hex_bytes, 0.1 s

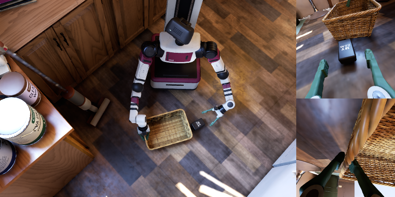R -10 2089 395, 12 87 -48, 97 -1 23, 7. L 476 2106 554, -77 49 -42, -48 0 88, 100. Camera 2190, 1 95 32, 100 -1 0

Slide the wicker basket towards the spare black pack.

8008018008087FA7FB86E8008007FF800800800000
